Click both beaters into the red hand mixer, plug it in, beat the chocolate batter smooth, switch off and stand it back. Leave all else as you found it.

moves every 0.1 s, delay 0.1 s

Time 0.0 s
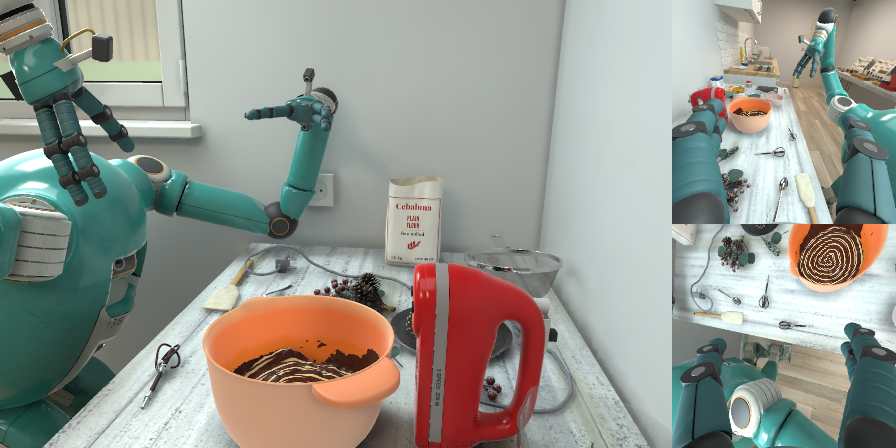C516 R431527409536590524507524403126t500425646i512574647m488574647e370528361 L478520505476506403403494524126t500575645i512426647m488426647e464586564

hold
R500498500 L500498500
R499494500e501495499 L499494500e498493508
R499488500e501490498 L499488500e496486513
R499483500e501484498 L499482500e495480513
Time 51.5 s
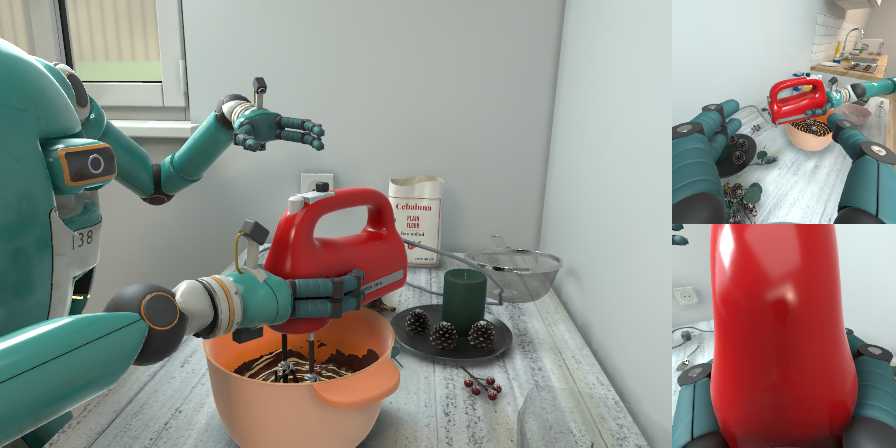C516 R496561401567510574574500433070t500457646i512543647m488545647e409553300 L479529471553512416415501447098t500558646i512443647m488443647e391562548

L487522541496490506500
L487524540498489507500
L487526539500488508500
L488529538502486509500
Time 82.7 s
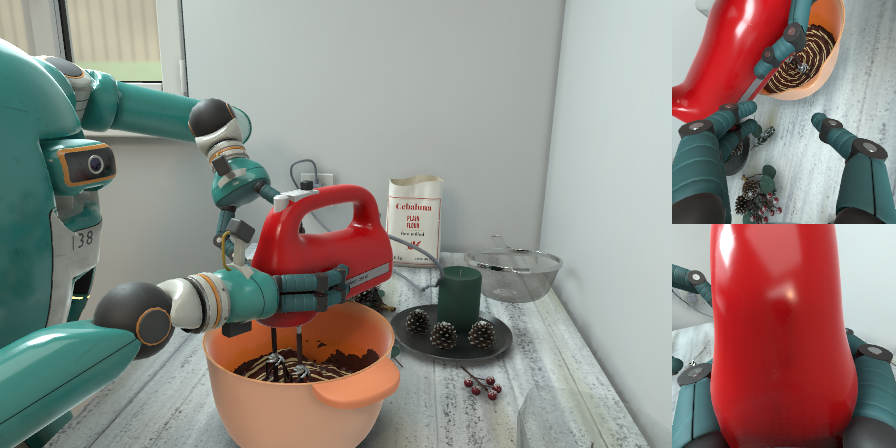C516 R491562405566508574575500434070t500457646i512543647m488545647e400566308 L476562431542573446412546495060t500540646i512462646m488462647e439527536

R493498489
R494498488
R496498488501500500500
R497497488
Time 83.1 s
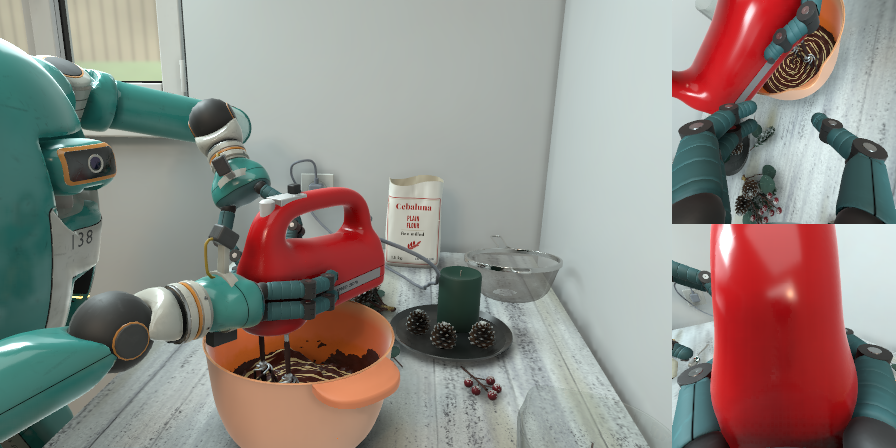C516 R488561399567507574574500433070t500457646i512543647m488545647e397562304 L476562431542573446412546495060t500540646i512462646m488462647e439527536

R499498488501500499500
R501498489
R503498490
R505497491
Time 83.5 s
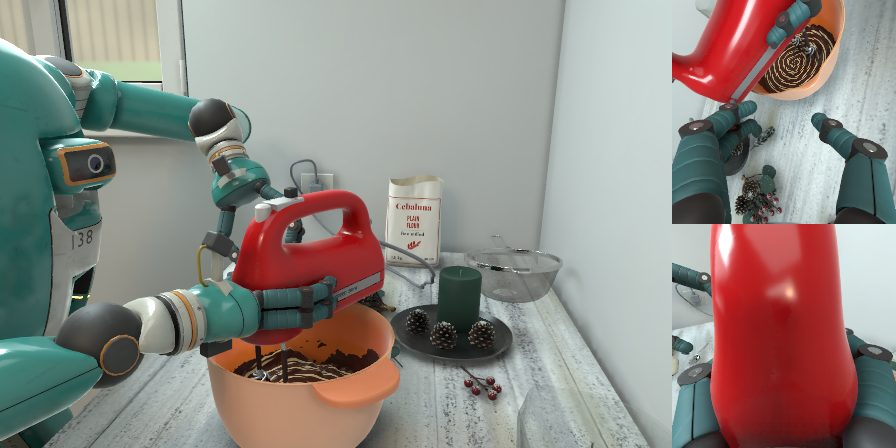C516 R489562395567506574574500433070t500457646i512543647m488545647e396555299 L476562431542573446412546495060t500540646i512462646m488462647e439527536

R508498492
R510498494
R512498497
R513497499
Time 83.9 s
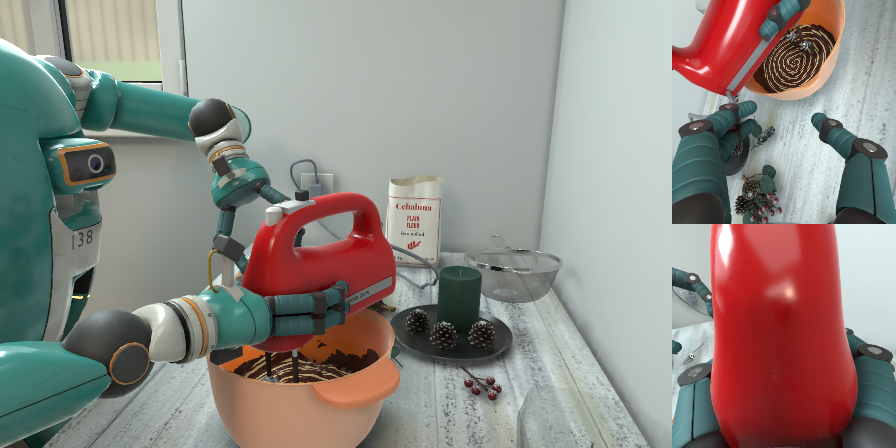C516 R494562393567506574574500433070t500457646i512543647m488545647e401551297 L476562431542573446412546495060t500540646i512462646m488462647e439527536

R514498502
R515498505500500500500
R515498509
R514497511499500500500
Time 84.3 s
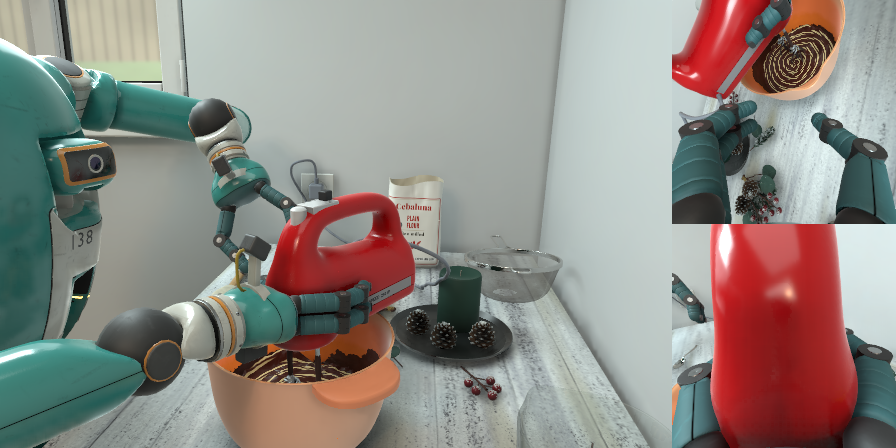C516 R500561395566507574575500433070t500457646i512543647m488545647e407552299 L476562431542573446412546495060t500540646i512462646m488462647e439527536

R508498507
R502498502
hold
hold
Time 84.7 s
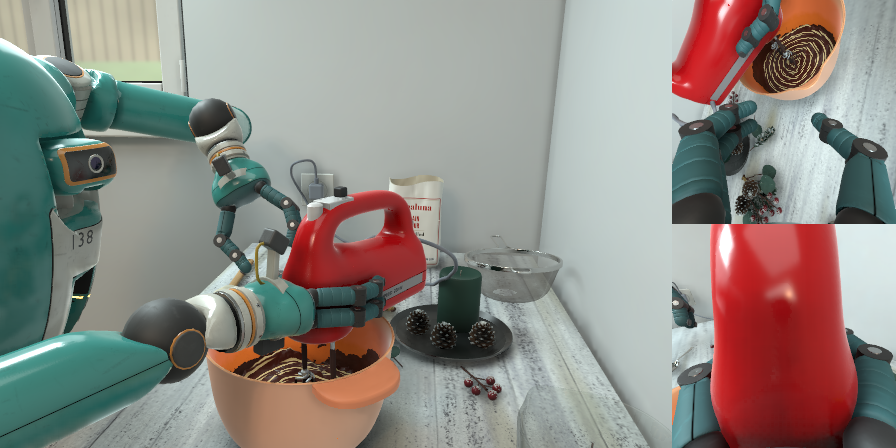C516 R502562396566508574575500433070t500457646i512543647m488545647e410554301 L476562431542573446412546495060t500540646i512462646m488462647e439527536

hold
hold
L502479501505499502500
L505458501510497505500
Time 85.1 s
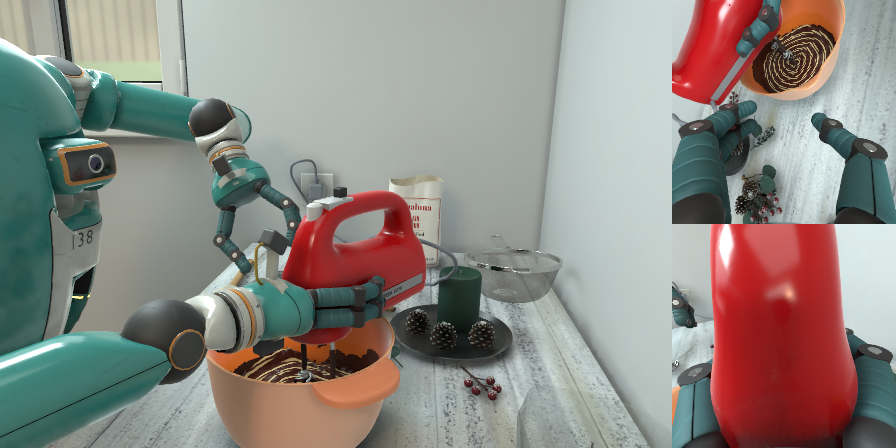C516 R502562397566508574575500433070t500457646i512543647m488545647e410554301 L476559431541575448411545495060t500540646i512462646m488462647e441524535

L511453498510497506500
L518459495508497506500
L525464492505496506500
R499498501 L529467489503496505500
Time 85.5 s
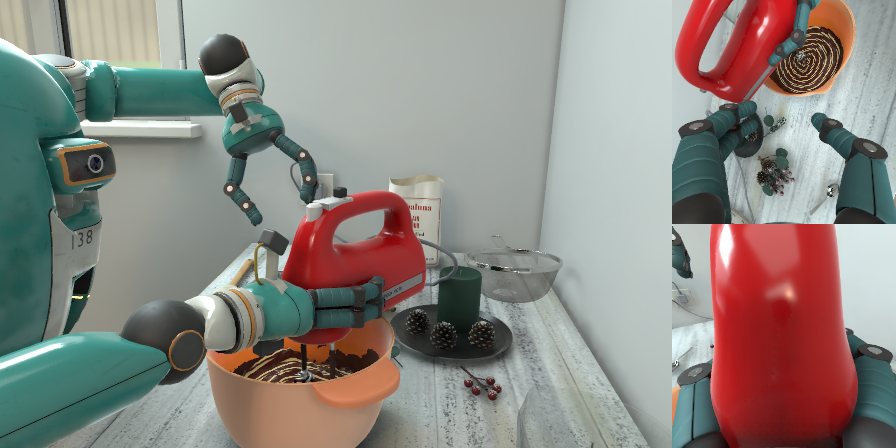C516 R502562397566508574575500433070t500457646i512543647m488545647e410554301 L485538429536585460407537495060t500540646i512462646m488462647e449507525

R496498505500500500500 L531472487499497504500
R491498510500500501500 L533473486496497504500
R489498513499500501500 L531475486493497504500
R490498512 L528475485490497503500
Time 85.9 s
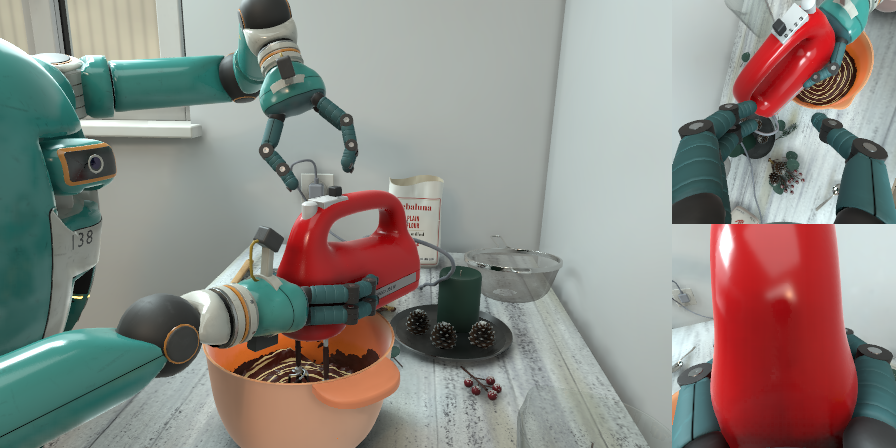C516 R498562401566510574575500433070t500457646i512543647m488545647e407559304 L499527422532584456405530488060t500540646i512462646m488462647e454501515

R494498507 L523475485487497503500
R497498502500500500500 L517476486486498503500
L509484492490499501500
hold
